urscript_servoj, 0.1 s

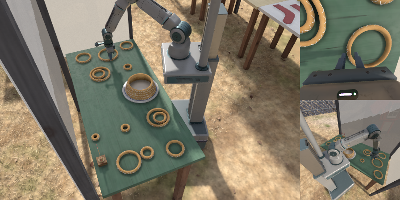R joints 31 58 16 97 -41 29 -6, 569 -200 38, 4 -11 -99, 34 -93 11, 27. Torso joints 583. Base. Camera 293 1309 1207, -2 -66 -75, -100 3 0
servoj([0.5487, 1.0049, 0.2876, 1.6848, -0.7236, 0.5030, -0.1037])
rq_move(192)
set_torso([0.583])
set_base([0.000, 0.000, 0.0000])

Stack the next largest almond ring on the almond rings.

servoj([0.5440, 1.0090, 0.2836, 1.6832, -0.7252, 0.4980, -0.0989])
set_base([0.000, 0.000, -0.0001])
